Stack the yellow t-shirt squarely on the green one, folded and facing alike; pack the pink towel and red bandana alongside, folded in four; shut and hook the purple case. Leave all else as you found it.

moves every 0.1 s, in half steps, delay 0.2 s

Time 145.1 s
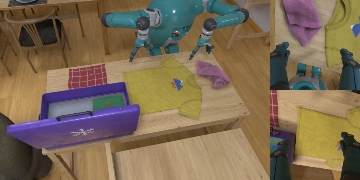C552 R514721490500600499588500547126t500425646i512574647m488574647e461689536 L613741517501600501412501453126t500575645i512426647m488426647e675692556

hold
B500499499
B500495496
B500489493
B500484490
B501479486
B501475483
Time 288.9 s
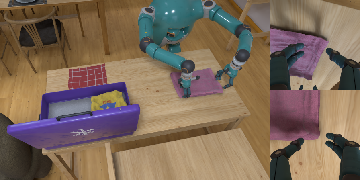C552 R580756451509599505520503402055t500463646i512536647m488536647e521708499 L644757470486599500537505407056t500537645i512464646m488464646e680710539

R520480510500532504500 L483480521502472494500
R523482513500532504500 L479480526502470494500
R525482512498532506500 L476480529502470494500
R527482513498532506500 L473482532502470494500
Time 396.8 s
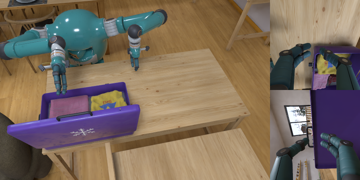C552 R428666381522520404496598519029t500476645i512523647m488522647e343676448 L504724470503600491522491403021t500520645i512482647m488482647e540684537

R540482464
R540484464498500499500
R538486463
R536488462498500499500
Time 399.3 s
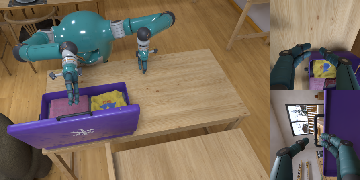C552 R445659365521518404497598517029t500476645i512523647m488522647e366675443 L515724466503600491522491403021t500520645i512482647m488482647e552684532

hold
hold
hold
hold
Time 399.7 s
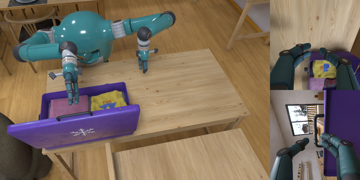C552 R444659365521518404497598517029t500476645i512523647m488522647e366675443 L516724466503600491522491403021t500520645i512482647m488482647e552684532

hold
R500500496504500501500t500501500i500499500m500499500
R501498492508500501500t500503499i500498499m500497499
R503496486510500502500t500500501i500499500m500499500
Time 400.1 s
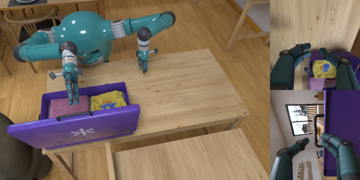C552 R444659365521518404496598518029t500476645i512523647m488522647e366675443 L516724466503600491522491403021t500520645i512482647m488482647e552684532

R502498484514500503500t500504499i500496499m500496499
R503498482516500504500t500500501i500500501m500501500
R501496481516500504500m500501500
R503498482516500504500
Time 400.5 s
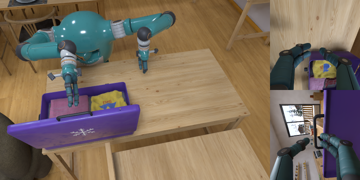C552 R445659362521527406495596526024t500479645i512520646m488520646e369674444 L516724466503600491522491403021t500520645i512482647m488482647e552684532

R503498482516500504500
R501498485512500502500
R500498489508500501500
R500498494504500501500
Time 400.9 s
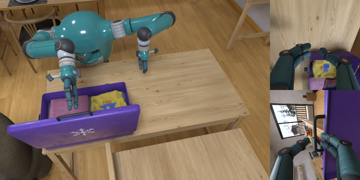C552 R445659358520538410492592537026t500478646i512521647m488521646e377672446 L516724466503600491522491403021t500520645i512482647m488482647e552684532

hold
R500500500
R498500499500500500500
hold
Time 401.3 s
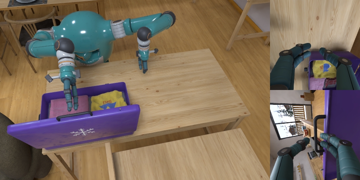C552 R446658357520541411491591540026t500478646i512521647m488521646e381671447 L516724466503600491522491403021t500520645i512482647m488482647e552684532

hold
R501502498
R502502494
R503504493
R503504493
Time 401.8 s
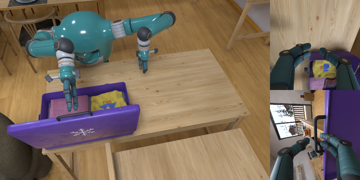C552 R445659357520541411491591540026t500478646i512521647m488521646e381671447 L516724466503600491522491403021t500520645i512482647m488482647e552684532

R502506490
R502506490
R502506490
R504506491
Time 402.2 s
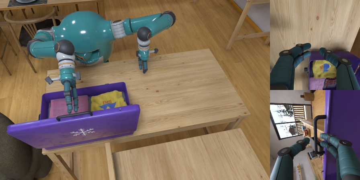C552 R446659355520541411491591540026t500478646i512521647m488521646e383672448 L516724466503600491522491403021t500520645i512482647m488482647e552684532

R502506490
R502504490500498500500
R502504490
R504506491
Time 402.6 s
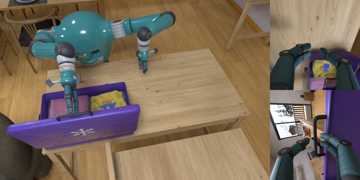C552 R446661353520541411491591540026t500478646i512521647m488521646e385672448 L516724466503600491522491403021t500520645i512482647m488482647e552684532

R502508488
R502508488i500501500
R500502500i500502500
Ri500503500
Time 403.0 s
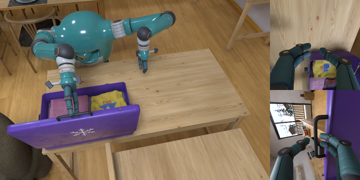C552 R447661351521541411491591540025t500478646i512519647m488520646e387673448 L516724466503600491522491403021t500520645i512482647m488482647e552684532

Rm500503501
hold
hold
Ri500503501m500503501
R499504497t500503500i500501501m500501501
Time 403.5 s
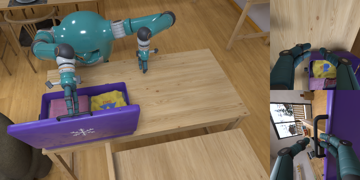C552 R447661351521541411491591540025t500478646i512520646m488520646e387673448 L516724466503600491522491403021t500520645i512482647m488482647e552684532

Rt500505499i500497500m500496500
R499504497502500501500t500507498i500497499m500496499
R497504497504502501500t500516493i500489496m500488496
R499502497504502501500t500523489i500483493m500482493
R500500500504500500500t500518492i500485495m500485495
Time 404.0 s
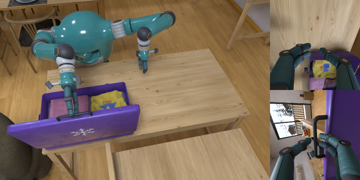C552 R447661351520542411491591541016t500483645i512517646m488517646e387673448 L516724466503600491522491403021t500520645i512482647m488482647e552684532

R498500499504500500500t500491505i500505504m500506503
R499500497504500501500t500487505i500508504m500508503
Rt500483506i500510504m500510503
R500502496502500501500t500491503i500505502m500505502
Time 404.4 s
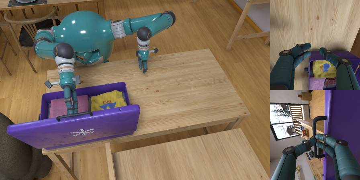C552 R446661352520545413491590544003t500491642i512511645m488511645e390672450 L516724466503600491522491403021t500520645i512482647m488482647e552684532

R498500499t500499500i500501500m500501500
Rt500503499
hold
hold
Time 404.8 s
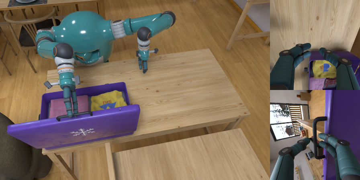C552 R446662351520546413490589545020t500480646i512517647m488517647e392671451 L516724466503600491522491403021t500520645i512482647m488482647e552684532

hold
R501502498t500501500m500500501
R500502496
R500502494i500500499
R502504494i500500499
R502504494i500501500m500501500
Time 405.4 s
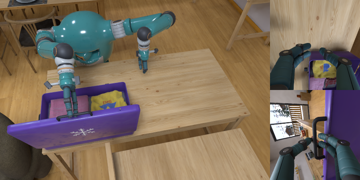C552 R446662351520546413490589545016t500482645i512516647m488516647e393672451 L516724466503600491522491403021t500520645i512482647m488482647e552684532

R502504494i500501501
R503504493
Rm500502500
hold
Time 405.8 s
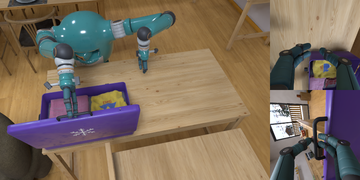C552 R446662350520546413490589545015t500483646i512515646m488515647e395671453 L516724466503600491522491403021t500520645i512482647m488482647e552684532

R500506494498500499500i500501501
hold
hold
Rt500502500i500499500m500500501
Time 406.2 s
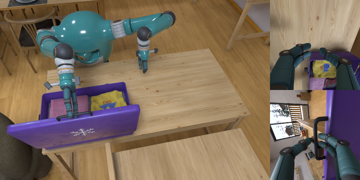C552 R446661350520546413490589545016t500483645i512516647m488516646e396671453 L516724466503600491522491403021t500520645i512482647m488482647e552684532

Rt500505500i500495500m500496500
Rt500505500
Rt500505500i500495500m500495500
Rt500505500i500500499m500495500
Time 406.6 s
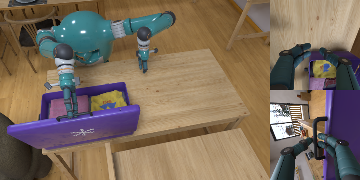C552 R446662350520546413490589545011t500486646i512514647m488514647e395672453 L516724466503600491522491403021t500520645i512482647m488482647e552684532

Rt500502499i500498499m500499499
Rt500507496i500493497m500495497
Rt500512494i500488496m500490496
Rt500515493i500486495m500488495
Rt500514493
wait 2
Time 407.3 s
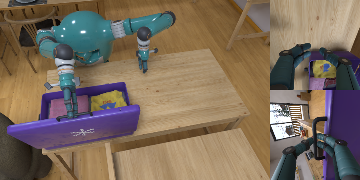C552 R446662350520546413490589545004t500490645i512511647m488511646e395672452 L516724466503600491522491403021t500520645i512482647m488482647e552684532

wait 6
R501500498496500499500t500516492i500485494m500487494
R500498506494500500500t500520490i500482492m500484493
R497496514492500499500t500520489m500483492
R495496524492500499500
R494494528490500498500
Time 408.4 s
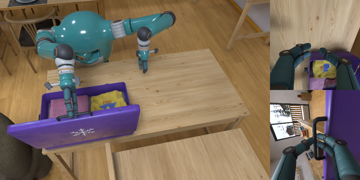C552 R446662350519544412490590543004t500490645i512511647m488511646e391672450 L516724466503600491522491403021t500520645i512482647m488482647e552684532

R494496528491500496500
R494496526491498496500
R494498526490498498500
R494498526490500498500
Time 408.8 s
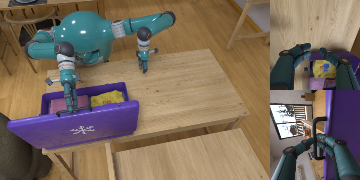C552 R445661356520539410492592538004t500489645i512511646m488511646e379673446 L516724466503600491522491403021t500520645i512482647m488482647e552684532

R494498526490500498500
R494498526492500499500
R494500526492500499500
R494500526490500498500
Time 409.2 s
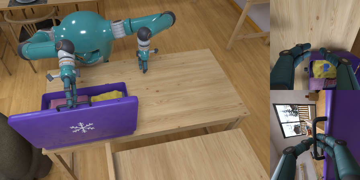C552 R444660362521532408493595531004t500489645i512511647m488510646e370673444 L516724466503600491522491403021t500520645i512482647m488482647e552684532

R494500526491500496500
R494502528491500496500
R494502528490500498500
R494502526490500498500
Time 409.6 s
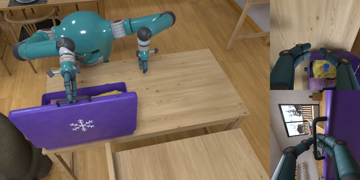C552 R442660367521526406494597526004t500489645i512511646m488510646e365673444 L516724466503600491522491403021t500520645i512482647m488482647e552684532

R493502523490500498500
R493504525490500498500
R493504525490500498500
R493504525492500499500
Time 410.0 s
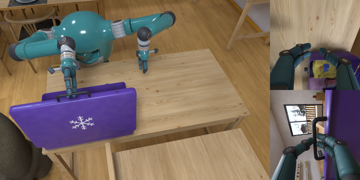C552 R441660373521519404496598519004t500489645i512511646m488510646e360674444 L516724466503600491522491403021t500520645i512482647m488482647e552684532

R493504523492500499500
R495504518493500497500
R495504513494500498500e490496503
hold
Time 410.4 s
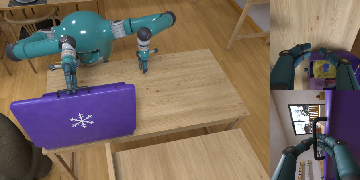C552 R440660379522513403497599513004t500489645i512511646m488510646e356675444 L516724466503600491522491403021t500520645i512482647m488482647e552684532

hold
hold
R498502506502500501500
R495502513506500502500
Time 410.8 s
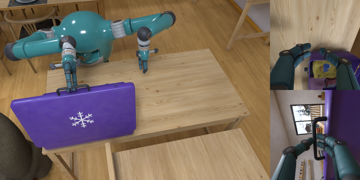C552 R439661381522511403498599511004t500489645i512510646m488510646e355674444 L516724466503600491522491403021t500520645i512482647m488482647e552684532

R492502521509500504500
R491502529512500502500
R490504532514500503500
R490504532514500503500
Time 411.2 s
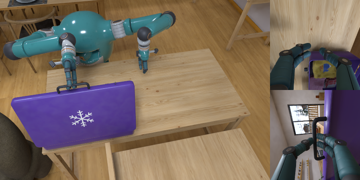C552 R439661384522516404496599516004t500490645i512511646m488510646e355673445 L516724466503600491522491403021t500520645i512482647m488482647e552684532

R490506531512500502500
R490506531512500502500
R490508531512500502500
R490508531510500502500t500519491i500481491
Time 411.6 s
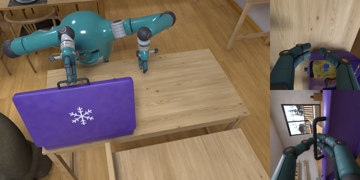C552 R437662392522525406494597524003t500490644i512511647m488511646e354671446 L516724466503600491522491403021t500520645i512482647m488482647e552684532

R490510531510500502500
R490510531511500504500
R489510530511500504500
R489512528512502502500t500518491i500480490m500482491e497488507
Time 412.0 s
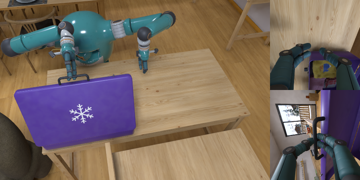C552 R435664399521532408493595531003t500491644i512512647m488511647e353670447 L516724466503600491522491403021t500520645i512482647m488482647e552684532

R491512529512502502500
R491512529512500502500
R489512530510500502500
R489512530510500502500
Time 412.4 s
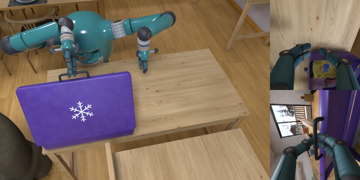C552 R434667405520539410491592538003t500491644i512512647m488511647e352668448 L516724466503600491522491403021t500520645i512482647m488482647e552684532

R489512528512500502500
R491512529512500502500
R491510522t500516492m500481490
R494506517506500502500
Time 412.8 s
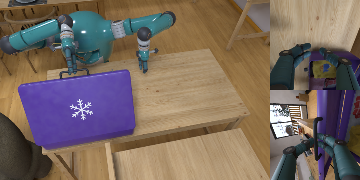C552 R432670412520547414489588545002t500491644i512511647m488511646e351667448 L516724466503600491522491403021t500520645i512482647m488482647e552684532

hold
R496496505
R497496503
hold
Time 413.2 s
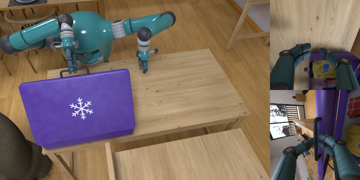C552 R432672414519550415488587548002t500491644i512511647m488510646e351667448 L516724466503600491522491403021t500520645i512482647m488482647e552684532

hold
R496496509503500499500
R493500519504502500500
R491504529506502500500
R490508537508500501500
R492510538508500501500
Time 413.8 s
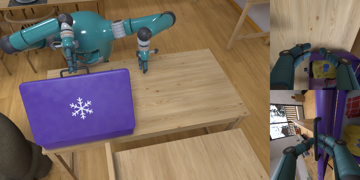C552 R431673416519551416488586550002t500491644i512510646m488510646e351667448 L516724465503600491522491403021t500520645i512482647m488482647e552684532

R494514538508500501500
R494518538508498501500
R495520536510498502500e496494505
R493520534510500502500e493484512
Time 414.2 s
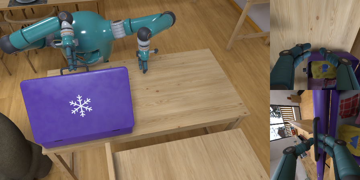C552 R429677423517557419488582555001t500492644i512509646m488510645e351667449 L516724465503600491522491403021t500520645i512482647m488482647e552684532

R493522534510500502500t500514492i500490495m500491496e491482514
R494524532510500502500e495488509
R494524532510500502500t500498501i500501501m500503502
R495526530510500502500t500505497i500495498m500496499
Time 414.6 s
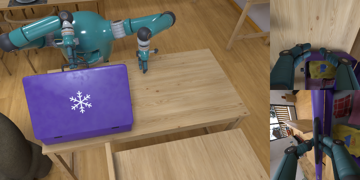C552 R428682430517562424486578561000t500497641i512503643m488503643e350665450 L516724466503600491522491403021t500520645i512482647m488482647e552684532

R496528528510500502500t500513492i500488494m500490495
R496530528510500502500m500489495
R494530526510500502500t500497502i500501501m500502501
R494532526509500504500t500505498i500495498m500496499
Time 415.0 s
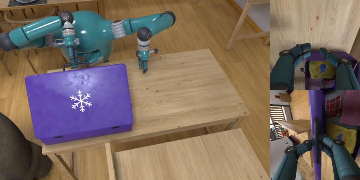C552 R427689436516568428486574566000t500498641i512504644m488504644e350665450 L516724466503600491522491403021t500520645i512482647m488482647e552684532

R495532524507500503500t500512493i500489494m500489495
R496534522508500501500t500496503i500504502m500502502
R496534522508500501500t500497502i500501501m500502501
R496534522510500502500t500505498i500494498m500495498
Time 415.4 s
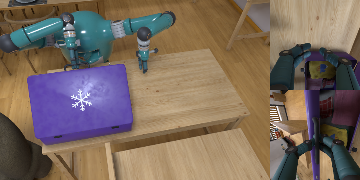C552 R425696442515572433484569571000t500498642i512504644m488504644e350666449 L516724466503600491522491403021t500520645i512482647m488482647e552684532

R497534520507500503500t500515491i500486493m500488494
R497528514506500502500t500516490i500485492m500487493
R497514507t500515491i500486493m500487494
hold
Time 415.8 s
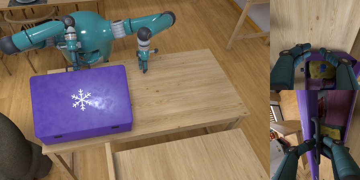C552 R425703446514576437484565575000t500498642i512504645m488504644e351668448 L516724466503600491522491403021t500520645i512482647m488482647e552684532

hold
R500500500t500513493
R501500498t500507496i500492497m500493497 L501500498 B499500500
R502500494t500501499i500497499m500498499 L500500494 B497500500
R502500490t500495502i500502501m500503501 L502500490 B495500500
R502500488t500495502m500503501 L502500488 B494500500
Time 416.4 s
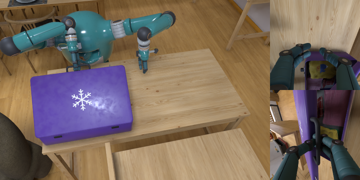C552 R424705447514577438483564575000t500499642i512503645m488503644e351669447 L516724466503600491522491403021t500520645i512482647m488482647e552684532

R504500484t500498501m500502501 L503500486 B492500500
R503500480t500507497i500493497m500494498 L505500482 B490500500
R504500478t500514492i500486493m500487494 L506498479 B489500500
R505500476t500516491i500484492m500485493 L505498476 B488500500
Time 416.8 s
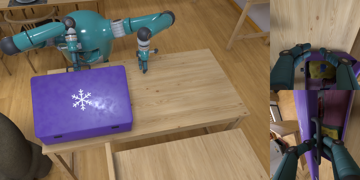C552 R424705447514577438483564575000t500497642i512505646m488506645e350670449 L516724465503600491522491403021t500520645i512482647m488482647e551683533

R506498474m500486493 L506500474 B487500500
R506498472 L506500472 B486500500
R507498471 L507500471 B485500500
R507500471 L507500471 B484500500
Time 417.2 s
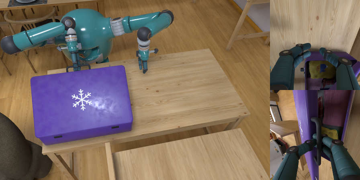C552 R424705447514577438483564575000t500500641i512503645m488503645e349672454 L516724465503600491522491403021t500520645i512482647m488482647e549683534

R508500469 L507500471 B484500500
R508500469 L508500469 B483500501
R508500469t500507496i500492496m500493496 L506500468 B483500501
R507500471t500501500i500497499m500498499 L508500469 B484500500
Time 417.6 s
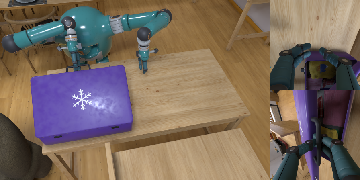C552 R424705447514577438483564575000t500500641i512503645m488503645e347674459 L516724466503600492522491403021t500520645i512482647m488482647e546682536

R507498471t500494502i500502501m500503501 L508500469 B484500500
R507500471i500502501 L507500471 B485500500
R506500472m500502501 L506500472 B485500500
R506500472t500502499i500496498m500497499 L506500474e489490483 B486500500
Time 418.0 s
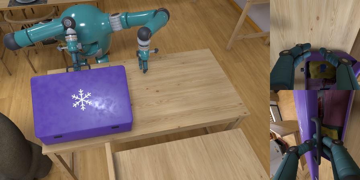C552 R425705447514577438483564575000t500498642i512504646m488505645e346675465 L516724466503600492522491403021t500520645i512482647m488482647e543682538

R506500474t500511494i500489494m500490495 L505500476e489492483 B487500500
R504498478t500517490i500484491m500485492e500500500 L505498476 B488500500
R505498481t500515491i500485492e499496502 L504502478 B490500500
R504498484 L504500484 B491500500
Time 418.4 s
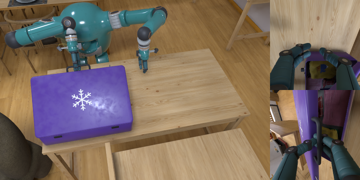C552 R425705447514577438483564575000t500498642i512504646m488505645e345677470 L516724466503600491522491403021t500520645i512482647m488482647e540681540

R503498486t500513493i500485493m500486493 L503500486 B493500500
R502498490 L502500490 B494500500
R502498494 L501500492 B496500500
R501500498
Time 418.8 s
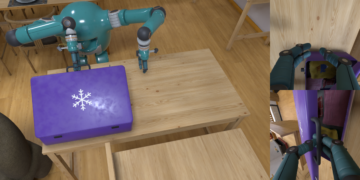C552 R425705447514577438483564575000t500501641i512503645m488503645e344677474 L516724466503600491522491403021t500520645i512482647m488482647e537681540

Ri500486493m500487494
Rt500514492i500486492m500487493
R500498500
Rm500486493
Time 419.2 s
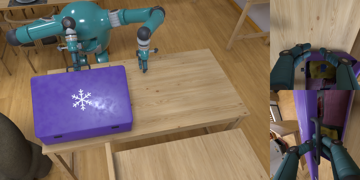C552 R425705447514577438483564575000t500501641i512502645m488503645e344677475 L516724466503600491522491403021t500520645i512482647m488482647e537681540

Ri500485492
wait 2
R499502502
R499506504t500512493i500487493m500488494
R498510506498500499500t500506497i500492497m500493497
R500512506t500499500i500497499m500498499
R500514506497500501500t500495502i500501501m500502501
